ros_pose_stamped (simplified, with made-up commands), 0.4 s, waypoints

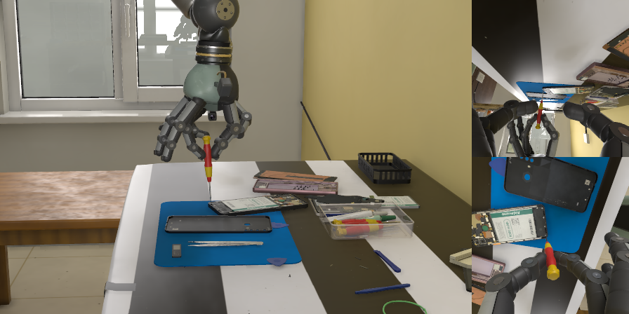R 326 86 801, -6 -3 -100, -95 -29 7, 5, tips 0 -12 144, 23 78 145, 0 11 146, -23 78 145. L 347 263 786, 0 -71 -70, 100 0 0, 29, tips 0 25 129, 23 -102 129, 0 -22 131, -23 -103 129. Base. Camera 307 -1061 1051, 6 97 -22, 100 -6 0
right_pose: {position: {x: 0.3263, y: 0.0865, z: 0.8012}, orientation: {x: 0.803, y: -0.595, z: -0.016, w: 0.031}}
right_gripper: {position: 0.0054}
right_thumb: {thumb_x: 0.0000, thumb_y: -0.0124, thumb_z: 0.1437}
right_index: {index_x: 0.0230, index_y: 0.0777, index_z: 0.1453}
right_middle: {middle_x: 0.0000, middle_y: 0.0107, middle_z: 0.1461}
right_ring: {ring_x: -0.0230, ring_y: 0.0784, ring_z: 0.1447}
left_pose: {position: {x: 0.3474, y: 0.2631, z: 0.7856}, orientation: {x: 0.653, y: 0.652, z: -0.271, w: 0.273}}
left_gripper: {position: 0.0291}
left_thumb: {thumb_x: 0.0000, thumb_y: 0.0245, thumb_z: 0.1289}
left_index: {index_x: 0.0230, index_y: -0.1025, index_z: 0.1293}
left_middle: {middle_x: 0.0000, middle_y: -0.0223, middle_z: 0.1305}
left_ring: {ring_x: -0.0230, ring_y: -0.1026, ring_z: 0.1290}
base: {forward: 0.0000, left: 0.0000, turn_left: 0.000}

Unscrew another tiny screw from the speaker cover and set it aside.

right_pose: {position: {x: 0.3280, y: 0.0830, z: 0.7991}, orientation: {x: 0.984, y: -0.172, z: 0.001, w: 0.040}}
right_gripper: {position: 0.0000}
right_thumb: {thumb_x: 0.0000, thumb_y: 0.0048, thumb_z: 0.1355}
right_index: {index_x: 0.0230, index_y: 0.0777, index_z: 0.1445}
right_middle: {middle_x: 0.0000, middle_y: -0.0201, middle_z: 0.1282}
right_ring: {ring_x: -0.0230, ring_y: 0.0781, ring_z: 0.1448}
left_pose: {position: {x: 0.3474, y: 0.2631, z: 0.7855}, orientation: {x: 0.653, y: 0.652, z: -0.271, w: 0.273}}
left_gripper: {position: 0.0292}
left_thumb: {thumb_x: 0.0000, thumb_y: 0.0252, thumb_z: 0.1289}
left_index: {index_x: 0.0230, index_y: -0.1021, index_z: 0.1295}
left_middle: {middle_x: 0.0000, middle_y: -0.0222, middle_z: 0.1305}
left_ring: {ring_x: -0.0230, ring_y: -0.1020, ring_z: 0.1296}
